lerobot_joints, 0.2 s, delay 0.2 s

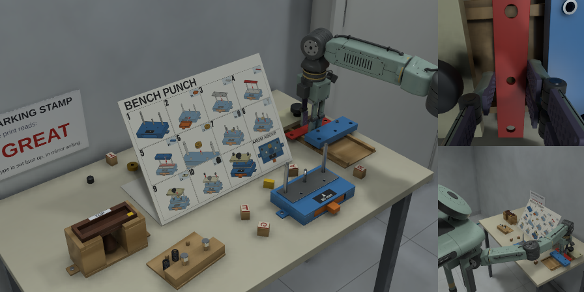R joints 51 98 -92 53 98 -93 -71, 839 -275 835, 0 0 -100, -96 29 0, 31. Torso joints 590. Base. Camera 202 947 1657, 52 -65 -55, -79 -62 -1
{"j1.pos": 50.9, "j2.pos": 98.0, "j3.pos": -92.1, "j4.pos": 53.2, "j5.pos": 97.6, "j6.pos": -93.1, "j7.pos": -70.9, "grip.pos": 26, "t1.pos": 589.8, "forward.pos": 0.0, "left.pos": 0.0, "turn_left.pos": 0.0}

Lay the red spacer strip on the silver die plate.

{"j1.pos": 50.7, "j2.pos": 98.7, "j3.pos": -91.4, "j4.pos": 52.8, "j5.pos": 97.8, "j6.pos": -94.1, "j7.pos": -71.1, "grip.pos": 17, "t1.pos": 589.8, "forward.pos": 0.2, "left.pos": 0.0, "turn_left.pos": 0.0}
